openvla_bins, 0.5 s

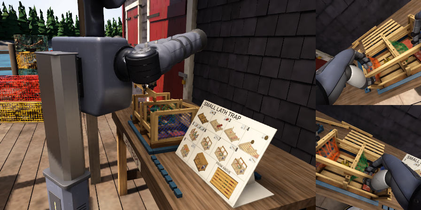R -57 -86 1235, -12 86 50, 95 -4 29, 4, tips 15 36 124, 24 54 126, 7 56 125, -10 43 55, -22 42 51. L -122 -167 1370, 0 98 21, -94 8 -34, 30, tips 15 -24 125, 24 -69 125, 6 -69 126, -10 -40 66, -21 -39 59. Base. Camera 545, 2 -96 -27

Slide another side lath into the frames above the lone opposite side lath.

124 141 130 128 129 129 0 128 128 128 128 128 128 128 128 128 128 128 128 128 128 128 131 141 130 127 130 128 79 128 128 128 128 128 128 128 128 128 128 128 128 128 128 128 128 128 128
